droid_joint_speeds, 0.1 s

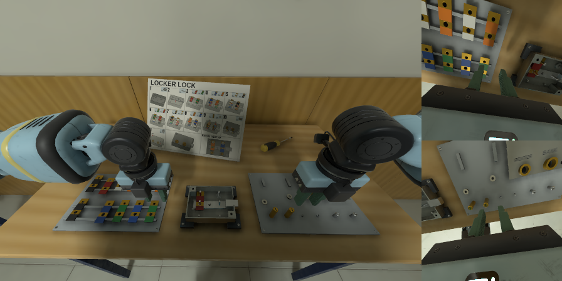R joints 135 59 -98 131 100 -89 71, 383 -241 103, 0 0 -100, 1 -100 0, 29. L joints 120 42 -90 123 91 -90 81, 412 155 64, 0 0 -100, 0 -100 0, 34. Torso joints 383. Base. Head 0 40. Camera 208 0 445, 77 0 -64, 0 -100 0

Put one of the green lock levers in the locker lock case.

[0.00, 0.00, 0.00, 0.00, 0.00, 0.00, 0.00, 0.74, -0.12, 0.17, -0.06, 0.08, -0.15, 0.07, -0.10, 0.69, 0.000, 0.000, 0.000, 0.00, 0.00, 0.00]
